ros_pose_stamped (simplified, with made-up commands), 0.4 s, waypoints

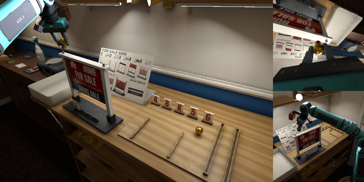R 585 367 392, 30 21 -93, -58 81 0, 34. Base. Camera 202 -448 600, 64 57 -52, 65 -76 -4
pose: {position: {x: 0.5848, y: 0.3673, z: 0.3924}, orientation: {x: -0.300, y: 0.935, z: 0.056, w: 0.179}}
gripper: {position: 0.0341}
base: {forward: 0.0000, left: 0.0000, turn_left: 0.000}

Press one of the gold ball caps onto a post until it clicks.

pose: {position: {x: 0.5944, y: 0.4178, z: 0.3753}, orientation: {x: -0.313, y: 0.931, z: 0.061, w: 0.177}}
gripper: {position: 0.0247}
base: {forward: 0.0001, left: -0.0001, turn_left: 0.000}
